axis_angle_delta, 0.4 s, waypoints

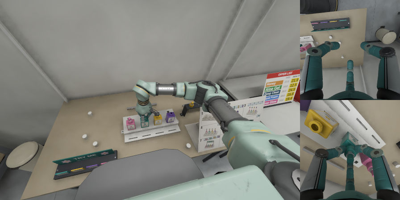R 469 -56 950, -1 0 -100, -19 98 0, 23, tips 0 -19 146, 17 10 146, -17 10 146. L 335 461 1223, -1 0 -100, -42 91 0, 58, tips 0 37 147, 32 -18 146, -33 -18 147. Base. Head -12 48. Camera 103 -14 1520, 66 -14 -74, -21 -98 0

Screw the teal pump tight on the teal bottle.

right position: 0.0 0.0 0.0; rotation: -0.01 -0.01 -1.00 11.1; gripper: 0.9; thumb: 0.0 1.0 -0.4; index: -1.2 -0.7 -0.6; middle: 1.0 -0.8 -0.5
left position: 0.0 0.0 0.0; gripper: 5.8; thumb: 0.0 0.0 -0.1; index: 0.2 0.0 0.0; middle: -0.1 0.0 0.0
base: 0.0 0.0 0.0
